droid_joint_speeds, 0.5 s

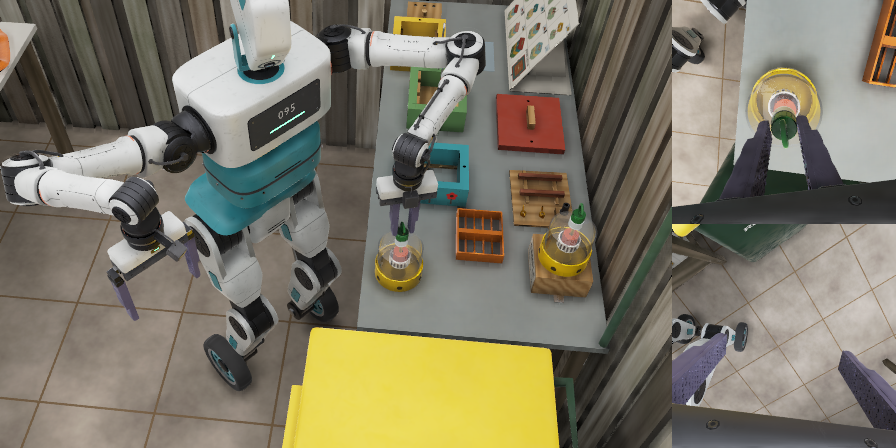R joints 10 110 16 104 -63 109 -160, 319 -452 391, 0 0 -100, 0 -100 0, 128. L joints 101 34 -102 110 97 -82 -137, 412 116 181, 0 0 -100, 53 85 0, 30. Torso joints 386. Base. Camera 1113 -739 1549, -46 42 -78, 68 73 -1

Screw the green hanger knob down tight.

[0.00, 0.00, 0.00, 0.00, 0.00, 0.00, 0.00, 0.00, 0.03, 0.00, 0.03, 0.00, 0.03, -0.03, 0.00, 0.68, 0.001, 0.000, 0.000, 0.000]
